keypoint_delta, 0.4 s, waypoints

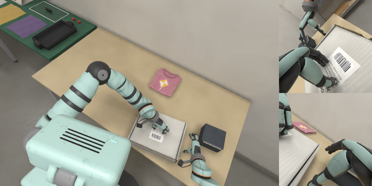R 303 863 255, -12 89 44, 40 -36 84, 81, tips 13 -10 103, 18 88 105, 3 89 105. L 154 869 326, 2 100 3, -92 1 38, 40, tips 12 -13 105, 18 -66 105, 3 -65 105. Base. Camera 1745, 4 84 55, 100 -5 0

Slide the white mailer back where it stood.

R511521510480495478485518484t500500500i500502500m500500500 L497493494504500497496500501t502500500i500500500m500500500 B500500500
